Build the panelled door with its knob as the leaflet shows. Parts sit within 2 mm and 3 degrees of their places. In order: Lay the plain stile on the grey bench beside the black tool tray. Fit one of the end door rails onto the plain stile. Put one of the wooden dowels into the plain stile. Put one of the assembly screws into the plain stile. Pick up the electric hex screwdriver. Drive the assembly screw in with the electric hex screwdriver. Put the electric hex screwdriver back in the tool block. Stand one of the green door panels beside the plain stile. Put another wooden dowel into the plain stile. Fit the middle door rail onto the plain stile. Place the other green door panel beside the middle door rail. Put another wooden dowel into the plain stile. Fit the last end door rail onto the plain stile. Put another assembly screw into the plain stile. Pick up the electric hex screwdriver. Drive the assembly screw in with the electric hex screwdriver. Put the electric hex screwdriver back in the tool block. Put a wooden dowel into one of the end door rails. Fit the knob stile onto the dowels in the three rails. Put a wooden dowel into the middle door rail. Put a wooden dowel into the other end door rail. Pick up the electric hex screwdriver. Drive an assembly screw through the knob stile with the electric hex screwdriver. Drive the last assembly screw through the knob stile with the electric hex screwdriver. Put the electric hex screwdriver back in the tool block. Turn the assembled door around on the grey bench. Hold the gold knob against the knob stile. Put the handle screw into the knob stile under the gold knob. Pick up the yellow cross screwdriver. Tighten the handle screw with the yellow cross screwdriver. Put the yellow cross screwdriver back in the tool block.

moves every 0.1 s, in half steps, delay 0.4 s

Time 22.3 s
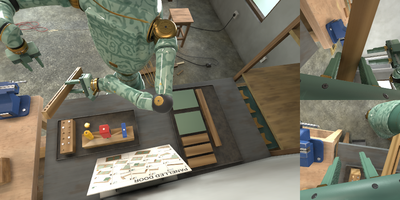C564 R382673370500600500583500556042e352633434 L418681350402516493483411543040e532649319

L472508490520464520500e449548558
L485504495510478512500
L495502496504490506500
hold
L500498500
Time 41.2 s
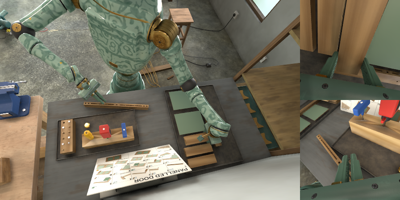C564 R466706343570560461450503414006e370648403 L615725302515599503480500598050e580684366

R620524532497490503500e589558477
R618526527499492508500
R611528516502498518500
R599528508506502525500
R572520500506504525500
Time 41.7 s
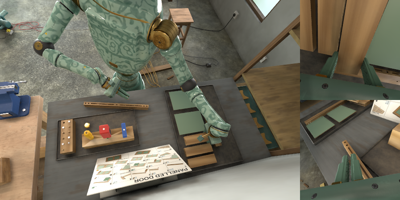C564 R498712355579554473466503406006e387665397 L615725302515599503480500598050e580684366

R544512497505504521500
R516504497504504512500
R503502499
hold
hold
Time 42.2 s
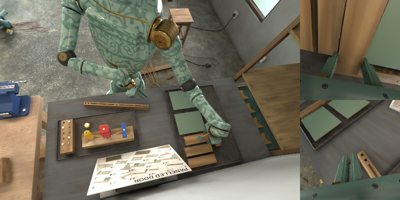C564 R523719357569568476467500406006e414672388 L615725302515599503480500598050e580684366

R499498502
hold
R501502492
R504506476
R507508464
R508508460
R503510469
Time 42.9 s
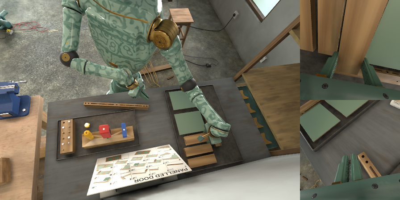C564 R525719357566571476466500406006e419671387 L615725302515599503480500598050e580684366

R501512485
R499514496
R500518500e506502500
R499516502
hold
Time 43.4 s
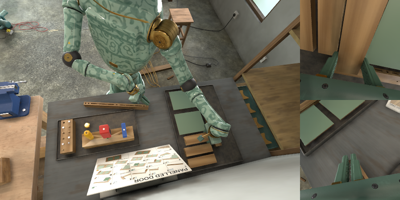C564 R526722349566571476466500406006e422669385 L615725302515599503480500598050e580684366

R499506502
hold
hold
R499508502
R499512502
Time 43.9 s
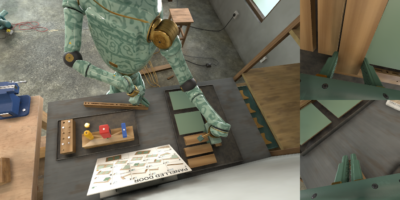C564 R526725348567570475466500406006e423670385 L615724302515599503480500598050e580684366

R499516502
R499518502
R499522502
R499524504
R499526504
R499528502
hold
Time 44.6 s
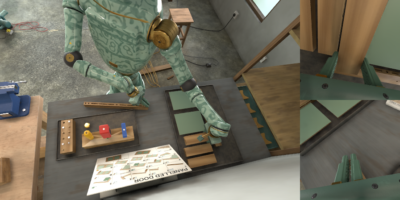C564 R526726348567570475466499406006e424670386 L615724302515599503480500598050e580684366

hold
hold
R499512504
R499502504
R499500504
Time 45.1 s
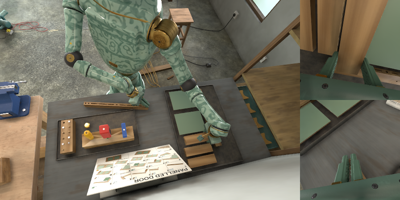C564 R526727348568569475466499406006e424671387 L614724302515599503480500598050e580684366

R499500502501500503516
R499498502
hold
hold
hold
hold
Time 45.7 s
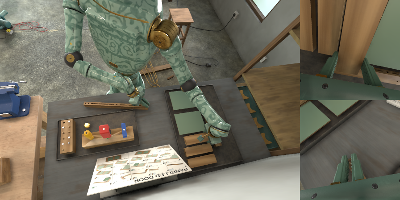C564 R526727348567570475466500406022e424671386 L615725302515599503480500598050e580684366

hold
hold
R497500501
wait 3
R495480502
R488460504
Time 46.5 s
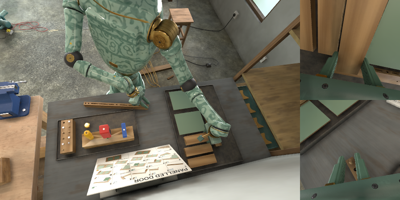C564 R526727349566571475466500406022e424671386 L615725302515599503480500598050e580684366

R480444508
R471438509
R452430510502500501500
R430422511
R414418514
R405418515
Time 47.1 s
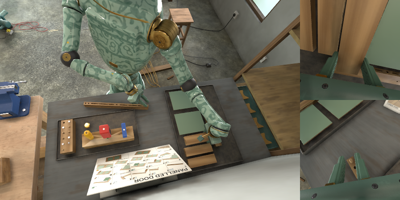C564 R524720349566571475465499406022e420668385 L615725302515599503480500598050e580684366

R401418515e400434517
R399422515
R397426516
R394426517502498501500
R393428519
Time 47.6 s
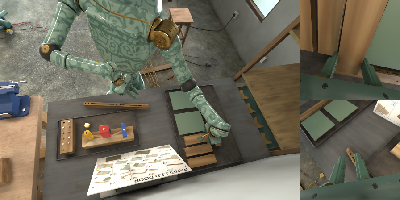C564 R505700352566571475465500406022e399656384 L615725302515599503480500598050e580684366

R395432520500498500500
R401436522
R411442523
R434458519
R457474512
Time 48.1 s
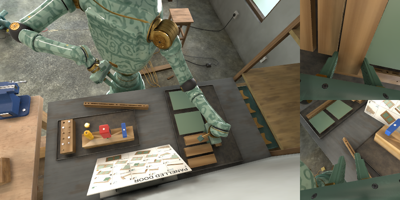C564 R478680357566571476465500406022e374640396 L615725302515599503480500598050e580684366

R479488505
hold
hold
hold
B500500501
